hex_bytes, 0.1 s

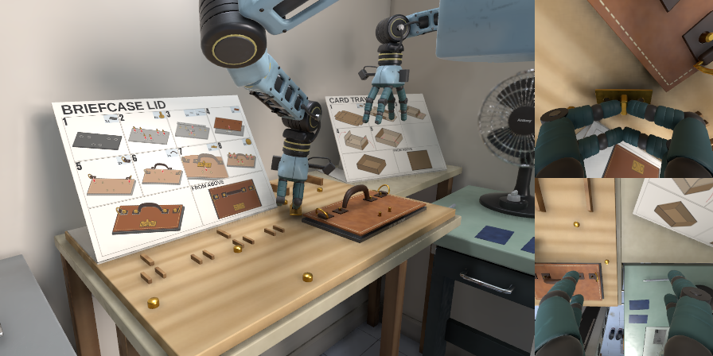R 318 96 994, -1 100 -1, 74 1 67, 112, tips 19 -66 131, 19 66 131, -19 66 131, -19 -66 131. L 41 287 794, -15 99 1, -5 0 -100, 3, tips 19 9 108, 19 -10 108, -19 -7 107, -19 4 108. Base. Camera 314, 0 26 97, 100 1 0

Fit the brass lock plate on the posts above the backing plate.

8008008008008008000008008008008008008008008008008008008007F88047308187E4852FFF800800800800800800800800800800800800800800800
